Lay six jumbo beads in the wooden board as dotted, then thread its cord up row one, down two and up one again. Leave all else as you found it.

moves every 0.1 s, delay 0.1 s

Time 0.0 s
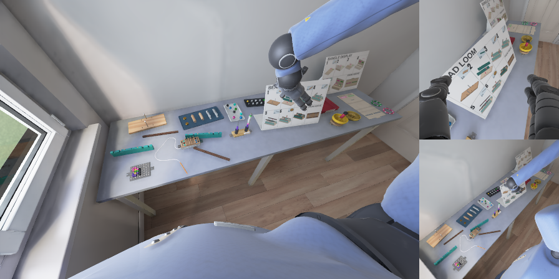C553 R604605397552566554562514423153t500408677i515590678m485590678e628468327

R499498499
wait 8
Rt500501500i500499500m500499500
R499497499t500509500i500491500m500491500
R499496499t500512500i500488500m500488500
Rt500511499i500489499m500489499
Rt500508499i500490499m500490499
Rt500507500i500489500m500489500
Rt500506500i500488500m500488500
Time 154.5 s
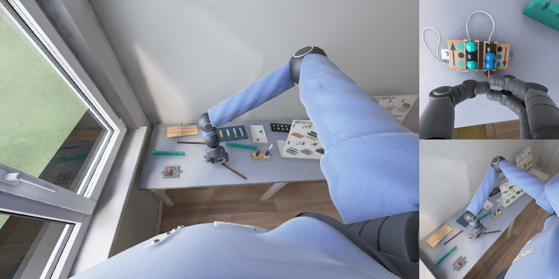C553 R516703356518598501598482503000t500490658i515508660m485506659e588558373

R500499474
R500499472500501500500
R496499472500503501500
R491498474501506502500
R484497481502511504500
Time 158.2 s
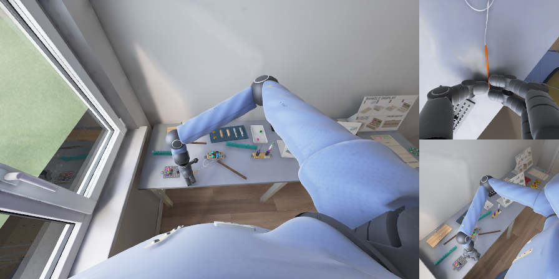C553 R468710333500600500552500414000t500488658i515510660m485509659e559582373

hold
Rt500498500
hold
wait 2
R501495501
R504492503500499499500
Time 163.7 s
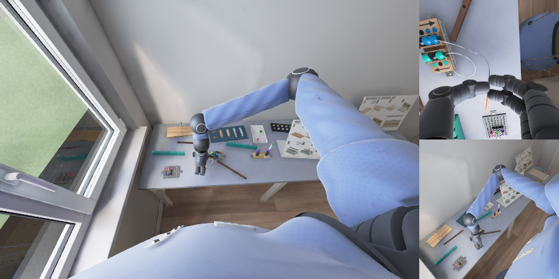C553 R491696342496600499478499402000t500490658i515508660m485508660e590574371

R509499499500519501500
R509499499500519501500e517503495
R508499500499519501500e515502495
R508499500499519500500e514501496
R509499499499519500500
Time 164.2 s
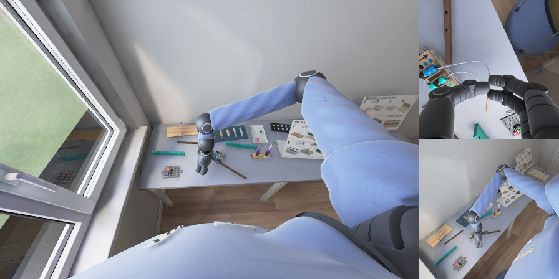C553 R495696343495600500446497416000t500490658i515508660m485508660e598576369

R508499499499519501500
R508499499499519501500
R509499499499519501500
R508499499499519501500
R508499500499519500500
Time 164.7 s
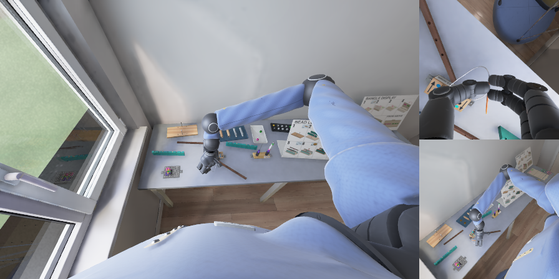C553 R500696343493600500420495440000t500490658i515508660m485508660e605578366

R509500500499519500500
R508500499499519501500
R508501498499519501500e515503493
R508502499499519501500e514503493
R507506499499518501500e514507492
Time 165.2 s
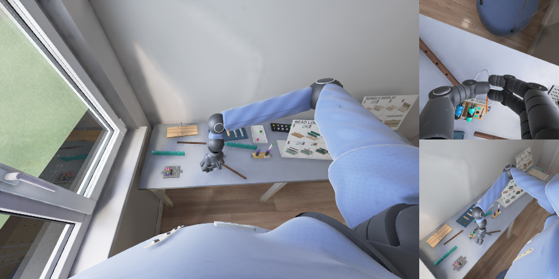C553 R505697343492600500404493472000t500490658i515508660m485508660e612580363

R507509499499517500500e513508493
R505512500499511500500
R501512500
R499508499500501500500
R499502499
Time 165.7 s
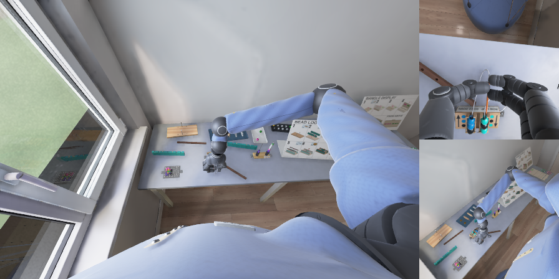C553 R508702343492600500401492492000t500490658i515508660m485508660e616584360

hold
hold
hold
R500499502
R500499505
R500498507501500501500
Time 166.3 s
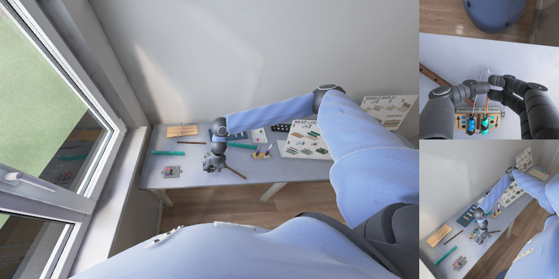C553 R508703344492600500401492493000t500490658i515508660m485508660e616585360

R499498509
R499499509
R499499510
R499499510
R499499510
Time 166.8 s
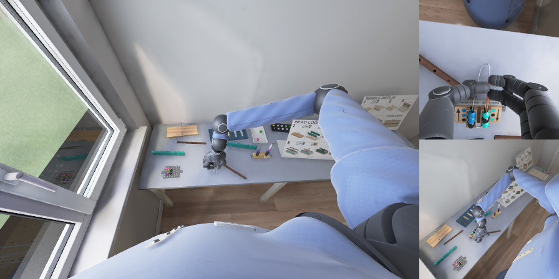C553 R508702349491600501401491493000t500490658i515508660m485508660e618584359

R499499510
R499498511
R499499511
R499499510
R498499509
